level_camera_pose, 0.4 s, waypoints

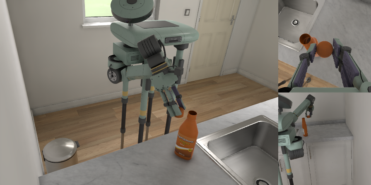R 171 426 652, 49 79 -37, -63 3 -77, 38. Camera 679, 3 49 87, 100 -7 0
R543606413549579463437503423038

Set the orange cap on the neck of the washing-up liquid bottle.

R550607416566569469440524424000
